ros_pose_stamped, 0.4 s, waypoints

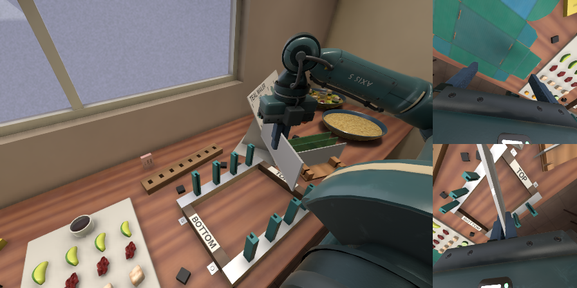R 301 -396 221, 0 0 -100, -51 -86 0, 4. L 340 418 216, 0 0 -100, 30 -95 0, 110. Base. Camera 99 -52 490, 65 -48 -59, -60 -80 0
right_pose: {position: {x: 0.3010, y: -0.3961, z: 0.2214}, orientation: {x: 0.965, y: -0.263, z: -0.001, w: 0.001}}
right_gripper: {position: 0.0044}
left_pose: {position: {x: 0.3403, y: 0.4178, z: 0.2159}, orientation: {x: -0.988, y: -0.153, z: 0.000, w: 0.000}}
left_gripper: {position: 0.1100}
base: {forward: 0.0000, left: 0.0000, turn_left: 0.000}

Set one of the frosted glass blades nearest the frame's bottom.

right_pose: {position: {x: 0.3124, y: -0.3076, z: 0.2250}, orientation: {x: 0.999, y: -0.035, z: 0.000, w: 0.003}}
right_gripper: {position: 0.0000}
left_pose: {position: {x: 0.3404, y: 0.4179, z: 0.2160}, orientation: {x: -0.988, y: -0.153, z: 0.000, w: 0.000}}
base: {forward: 0.0001, left: 0.0000, turn_left: 0.000}
